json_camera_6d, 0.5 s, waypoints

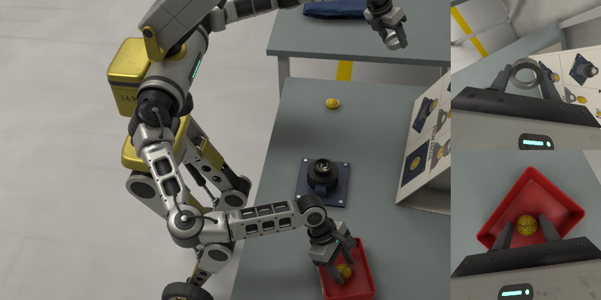R 294 297 1445, 46 75 47, -54 66 -52, 54. L 501 -322 1726, 48 63 61, 55 33 -77, 58. Base. Camera 1315, -11 -67 -73
{"right": {"position": [0.294, 0.297, 1.445], "rotation": [0.705, 0.012, -0.709, -0.539, 0.659, -0.525], "gripper": 0.054}, "left": {"position": [0.501, -0.322, 1.726], "rotation": [0.686, -0.704, 0.185, 0.547, 0.331, -0.769], "gripper": 0.058}, "base": [0.000, 0.000, 0.000]}

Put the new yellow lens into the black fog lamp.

{"right": {"position": [0.289, 0.247, 1.414], "rotation": [0.718, -0.007, -0.696, -0.514, 0.668, -0.538], "gripper": 0.054}, "left": {"position": [0.501, -0.322, 1.726], "rotation": [0.686, -0.704, 0.185, 0.547, 0.331, -0.769], "gripper": 0.048}, "base": [0.000, 0.000, 0.000]}
